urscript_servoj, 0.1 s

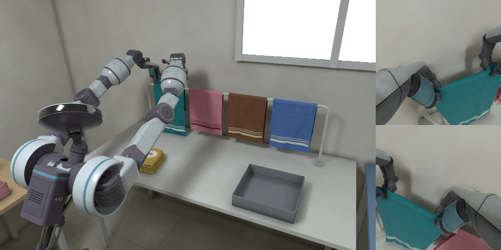R joints 135 -2 -34 24 37 -76 21, 1081 -9 1196, 7 21 -97, 100 0 8, 0, tips 22 49 152, 30 67 154, 6 68 155. L joints 141 16 -72 31 79 -71 18, 1082 178 1199, 8 -21 -97, -100 0 -8, 0, tips 22 -50 152, 30 -68 154, 5 -67 155. Torso joints 292. Base. Camera -558 -940 1816, 79 43 -44, 46 -89 -4
servoj([2.3593, -0.0342, -0.5986, 0.4269, 0.6536, -1.3339, 0.3702]) # right
rq_move(255) # right
set_thumb([0.022, 0.049, 0.152]) # right
set_index([0.030, 0.067, 0.154]) # right
set_middle([0.006, 0.068, 0.155]) # right
servoj([2.4557, 0.2847, -1.2641, 0.5369, 1.3744, -1.2312, 0.3103]) # left
rq_move(255) # left
set_thumb([0.022, -0.050, 0.152]) # left
set_index([0.030, -0.068, 0.154]) # left
set_middle([0.005, -0.067, 0.155]) # left
set_torso([0.292])
set_base([0.000, 0.000, 0.0000])

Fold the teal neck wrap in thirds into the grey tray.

servoj([2.3588, -0.0353, -0.5989, 0.4261, 0.6530, -1.3371, 0.3726]) # right
set_thumb([0.023, 0.055, 0.150]) # right
set_index([0.030, 0.062, 0.152]) # right
set_middle([0.006, 0.065, 0.153]) # right
servoj([2.4546, 0.2819, -1.2650, 0.5321, 1.3738, -1.2364, 0.3115]) # left
set_thumb([0.022, -0.051, 0.152]) # left
set_index([0.030, -0.067, 0.154]) # left
set_middle([0.006, -0.061, 0.153]) # left
set_base([0.000, 0.000, 0.0001])
